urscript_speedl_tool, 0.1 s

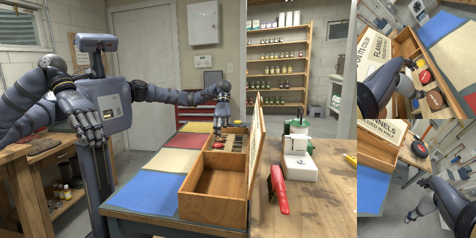R -261 185 589, 0 100 0, 78 0 -62, 96, tips 15 -12 123, 21 106 124, 4 106 125, -13 107 122, -28 104 102. L 167 325 992, 0 100 0, 29 0 96, 69, tips 14 -5 124, 23 -89 125, 6 -89 125, -10 -41 63, -22 -40 57. Base. Camera 432, -2 25 97, 100 7 0

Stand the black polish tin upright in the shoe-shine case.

speedl(in_tool([0.000, 0.000, 0.000, 0.00, 0.00, 0.00]), a=5) # right
rq_move(0) # right
set_thumb([0.000, 0.000, 0.000]) # right
set_index([0.000, 0.000, 0.000]) # right
set_middle([0.000, 0.000, 0.000]) # right
set_ring([0.000, 0.000, 0.000]) # right
set_little([0.000, 0.000, 0.000]) # right
speedl(in_tool([-0.034, 0.125, -0.009, 0.00, 0.00, -0.49]), a=5) # left
rq_move(71) # left
set_thumb([0.000, 0.000, 0.000]) # left
set_index([0.000, 0.000, 0.000]) # left
set_middle([0.000, 0.000, 0.000]) # left
set_ring([0.000, 0.001, 0.010]) # left
set_little([0.000, 0.000, 0.000]) # left
set_base([0.000, 0.000, 0.00])
